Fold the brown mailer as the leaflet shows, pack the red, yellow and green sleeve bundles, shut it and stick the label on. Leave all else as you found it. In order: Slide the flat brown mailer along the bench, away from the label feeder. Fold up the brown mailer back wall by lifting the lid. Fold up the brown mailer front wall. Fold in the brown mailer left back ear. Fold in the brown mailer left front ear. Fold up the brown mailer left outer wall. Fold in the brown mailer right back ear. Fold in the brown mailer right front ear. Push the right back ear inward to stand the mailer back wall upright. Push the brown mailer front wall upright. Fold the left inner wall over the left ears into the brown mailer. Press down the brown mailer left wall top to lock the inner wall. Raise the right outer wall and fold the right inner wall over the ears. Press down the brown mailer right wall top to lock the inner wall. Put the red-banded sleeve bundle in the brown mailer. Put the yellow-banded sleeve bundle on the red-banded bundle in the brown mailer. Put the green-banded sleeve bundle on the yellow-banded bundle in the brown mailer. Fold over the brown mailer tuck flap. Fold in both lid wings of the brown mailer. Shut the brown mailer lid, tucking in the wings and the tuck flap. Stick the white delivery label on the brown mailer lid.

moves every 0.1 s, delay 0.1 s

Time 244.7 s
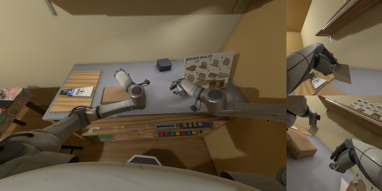C553 R547619351473587542454450573012t516536634i525564635m507564635r489565631e645560271 L465611375475564573564567463000t518453632i525446635m506446634r489454629e414620304 E505553

R461509517490494492500 L492516485t496475488e499519473
R455510520489493491500 L493515486501501500500t495475488e500518474
R454510521489493490500 L496509491t495475488i494523487e501512483
R454510521489493490500 Lt495476488
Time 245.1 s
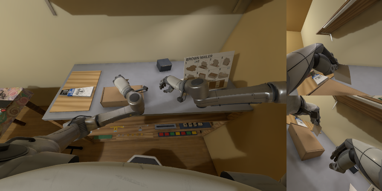C553 R531624358480595526442467575012t516536634i525564635m507564635r489565631e633553293 L463617369476564573563568462000t518454632i525446635m507446634r489454629e414627293 E505553

R454509521488493490500 Lt495476488
R454510520488493490500 Lt495476488
R453511520489494490500e421460543 Lt495476488
R454511520489494490500e411460536 Lt495476488
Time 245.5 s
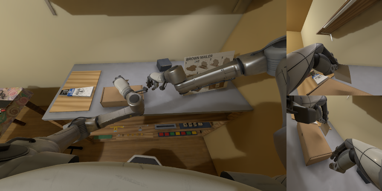C553 R511630367492599507431490571012t516536634i525564635m507564635r489565631e608540316 L463617369476563574563568463000t518454632i525446635m507446634r489454629e414628291 E505553

R460508518490494491500 Lt495476488
R468505514493496493500 Lt494476488
R482502508497498496500 Lt494476488i494524486
Lt494476488
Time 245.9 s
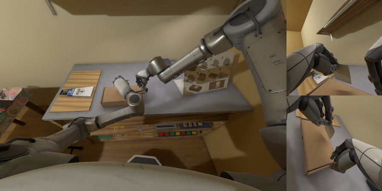C553 R496634374504600493425508566012t516536634i525564635m507564635r489565631e574524327 L463618369476563574564568463000t518454632i525446635m507446634r489454629e415628291 E505553

Lt494476488
R503499498500500501500 Lt494475488
Lt494475488
Lt494475488
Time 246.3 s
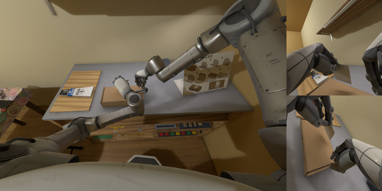C553 R496634374504600493425508566012t516536634i525564635m507564635r489565631e569523327 L463618369476563574563568463000t518454632i525446635m507446634r489454629e414628291 E505553

Lt494475488
R500499499 Lt494475488
L501500499500501499500t494475488
L500502500500504497500t494475488e496503493
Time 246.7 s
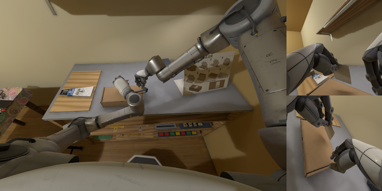C553 R496634374504600493425508566012t516536634i525564635m507564635r489565631e570523327 L463618369476563574563568462000t518454632i525446635m507446634r489454629e415628291 E505553

L499503500500506496500t494475488e494506487
L499503500501507495500t494475488
L500504501501507495500t494475488e490503487
L500504501501507495500t494475488e489502489
